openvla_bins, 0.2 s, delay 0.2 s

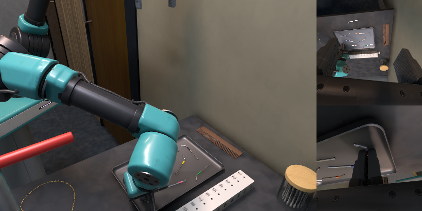R -39 218 608, -16 60 79, -92 20 -34, 3. L -8 -309 722, 2 88 47, 95 -16 25, 94. Camera 530, 0 -85 -53

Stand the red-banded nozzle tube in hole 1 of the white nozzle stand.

129 124 126 128 128 128 0 128 128 128 128 128 128 255
